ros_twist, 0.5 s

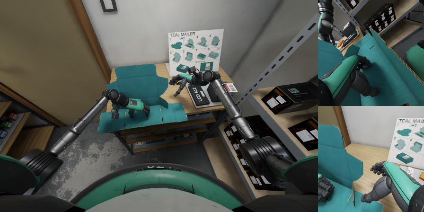R 550 -87 942, -12 58 -80, 98 21 1, 83, tips 15 -2 125, 21 96 125, 4 96 125, -12 97 121, -27 94 107. L 425 116 837, 1 0 -100, -17 98 0, 73, tips 15 -3 124, 21 -91 125, 4 -90 125, -13 -91 122, -27 -93 108. Base. Head 0 53. Camera 84 0 1409, 59 0 -81, 0 -100 0

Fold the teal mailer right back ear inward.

right_twist: {linear: {x: -0.040, y: -0.025, z: -0.072}, angular: {x: -0.49, y: -0.27, z: 0.12}}
right_gripper: {position: 0.083}
right_thumb: {thumb_x: 0.000, thumb_y: 0.000, thumb_z: 0.000}
right_index: {index_x: 0.000, index_y: 0.000, index_z: 0.000}
right_middle: {middle_x: 0.000, middle_y: 0.000, middle_z: 0.000}
right_ring: {ring_x: 0.000, ring_y: 0.000, ring_z: 0.000}
right_little: {little_x: 0.000, little_y: 0.000, little_z: 0.000}
left_twist: {linear: {x: 0.000, y: 0.000, z: 0.000}, angular: {x: 0.00, y: 0.00, z: 0.00}}
left_gripper: {position: 0.074}
left_thumb: {thumb_x: 0.000, thumb_y: 0.000, thumb_z: 0.000}
left_index: {index_x: 0.000, index_y: 0.000, index_z: 0.000}
left_middle: {middle_x: 0.000, middle_y: 0.000, middle_z: 0.000}
left_ring: {ring_x: 0.000, ring_y: 0.000, ring_z: 0.000}
left_little: {little_x: 0.000, little_y: 0.000, little_z: 0.000}
cmd_vel: {linear: {x: 0.000, y: 0.000}, angular: {z: 0.000}}
head: {pan: 0.00, tilt: 0.00}
